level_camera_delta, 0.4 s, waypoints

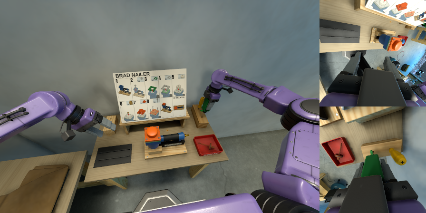R 318 510 500, -1 100 -1, -5 1 100, 46. L -238 416 251, 49 87 7, 86 -50 12, 70. Base. Camera 1471, 0 72 69, 100 0 0

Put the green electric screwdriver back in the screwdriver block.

R500532500500501500490 L500500500 B500500500
